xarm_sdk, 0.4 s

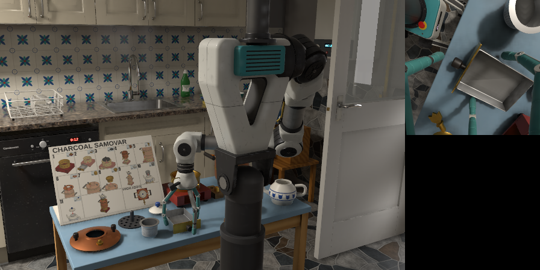R 385 -48 22, 0 0 -100, 99 -10 0, 124, tips 0 -68 199, 59 35 200, -59 34 200. Base. Camera -770 621 698, 82 -52 -25, -54 -84 1
arm.set_servo_cartesian([385.1, -47.6, 22.3, -180.0, 0.0, 84.2])
arm.set_gripper_position(603)
arm.move_thumb(0.0, -68.0, 199.3)
arm.move_index(59.5, 34.5, 199.6)
arm.move_middle(-59.3, 34.3, 199.7)
base.move(0.0, 0.0, 0.0)

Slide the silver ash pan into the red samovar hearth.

arm.set_servo_cartesian([385.3, -47.4, 22.6, -180.0, 0.0, 84.2])
arm.set_gripper_position(550)
arm.move_thumb(0.0, -60.6, 199.3)
arm.move_index(55.5, 31.5, 199.6)
arm.move_middle(-55.3, 32.3, 199.7)
base.move(0.1, -0.1, 0.0)
